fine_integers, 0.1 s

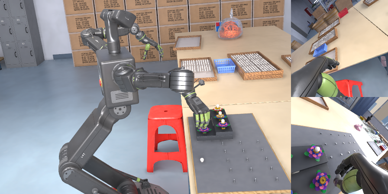R 361 -304 90, 0 -1 -100, 38 -92 1, 9, tips 15 35 124, 21 59 125, 4 60 125, -13 54 122, -27 56 109. L 314 456 254, 0 0 -100, -100 0 0, 96, tips 15 12 123, 21 -106 124, 4 -106 125, -13 -107 122, -28 -104 102. Base. Camera -153 -1725 815, 17 92 -35, 97 -21 -9
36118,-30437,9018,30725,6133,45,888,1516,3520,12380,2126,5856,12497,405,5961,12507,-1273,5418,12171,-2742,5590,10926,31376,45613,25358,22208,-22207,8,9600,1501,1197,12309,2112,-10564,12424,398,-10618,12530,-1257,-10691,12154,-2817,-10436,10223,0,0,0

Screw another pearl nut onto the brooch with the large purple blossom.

36661,-28095,9428,30342,7989,-55,0,1531,3926,12273,2088,5674,12453,424,5828,12497,-1273,5468,12171,-2761,5644,10927,31381,45617,25359,22209,-22207,-2,9600,1500,1197,12309,2112,-10564,12424,398,-10618,12530,-1257,-10691,12154,-2817,-10435,10223,-9,-8,-1
